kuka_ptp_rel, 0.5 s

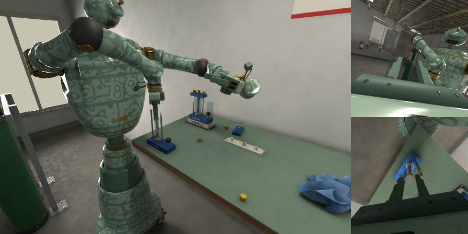R joints 114 -15 -112 100 -95 73 -147, 278 118 167, 0 -1 -100, -82 57 0, 31. L joints 83 41 -92 50 -34 130 -140, 511 223 362, -32 -90 29, -92 37 11, 39. Torso joints 400. Base. Camera 905 -290 467, -70 60 -39, 65 76 -1

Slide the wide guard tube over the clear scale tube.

R: PTP_REL {A1 2.99, A2 13.08, A3 -1.73, A4 7.77, A5 0.19, A6 -0.07, A7 1.25}
L: PTP_REL {A1 18.31, A2 16.46, A3 -14.83, A4 11.49, A5 -36.36, A6 16.29, A7 9.06}
L: GRIP(48.6)
SET_torso({t1 -2.6})
